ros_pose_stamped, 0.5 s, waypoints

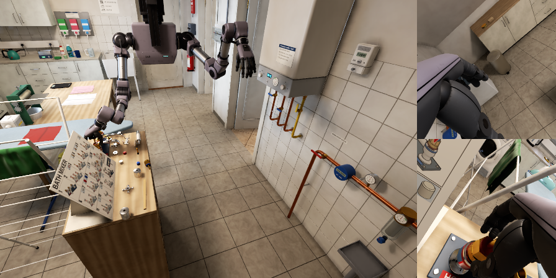R 496 -432 106, 0 0 -100, 1 -100 0, 43, tips 15 17 124, 23 75 125, 5 76 125, -11 40 66, -27 38 59. L 593 425 530, 0 0 -100, -100 0 0, 96, tips 15 12 123, 26 -105 124, 5 -106 125, -16 -106 122, -40 -102 103. Base. Camera 1602 -21 831, -80 22 -57, 25 97 3
right_pose: {position: {x: 0.4958, y: -0.4315, z: 0.1065}, orientation: {x: -1.000, y: -0.007, z: 0.002, w: 0.001}}
right_gripper: {position: 0.0435}
right_thumb: {thumb_x: 0.0146, thumb_y: 0.0172, thumb_z: 0.1244}
right_index: {index_x: 0.0231, index_y: 0.0755, index_z: 0.1251}
right_middle: {middle_x: 0.0050, middle_y: 0.0760, middle_z: 0.1252}
right_ring: {ring_x: -0.0113, ring_y: 0.0402, ring_z: 0.0660}
right_little: {little_x: -0.0270, little_y: 0.0376, little_z: 0.0591}
left_pose: {position: {x: 0.5925, y: 0.4250, z: 0.5300}, orientation: {x: 0.707, y: -0.707, z: 0.000, w: 0.000}}
left_gripper: {position: 0.0960}
left_thumb: {thumb_x: 0.0150, thumb_y: 0.0120, thumb_z: 0.1231}
left_index: {index_x: 0.0259, index_y: -0.1054, index_z: 0.1244}
left_middle: {middle_x: 0.0050, middle_y: -0.1062, middle_z: 0.1253}
left_ring: {ring_x: -0.0161, ring_y: -0.1063, ring_z: 0.1217}
left_little: {little_x: -0.0397, little_y: -0.1020, little_z: 0.1032}
base: {forward: 0.0000, left: 0.0000, turn_left: 0.000}

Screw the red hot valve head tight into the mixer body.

right_pose: {position: {x: 0.4949, y: -0.4290, z: 0.1061}, orientation: {x: -0.885, y: -0.465, z: 0.000, w: 0.000}}
right_gripper: {position: 0.0437}
right_thumb: {thumb_x: 0.0146, thumb_y: 0.0173, thumb_z: 0.1244}
right_index: {index_x: 0.0233, index_y: 0.0755, index_z: 0.1250}
right_ring: {ring_x: -0.0115, ring_y: 0.0401, ring_z: 0.0653}
right_little: {little_x: -0.0272, little_y: 0.0379, little_z: 0.0588}
left_pose: {position: {x: 0.5924, y: 0.4245, z: 0.5295}, orientation: {x: 0.707, y: -0.707, z: 0.000, w: 0.000}}
base: {forward: -0.0006, left: -0.0005, turn_left: 0.000}
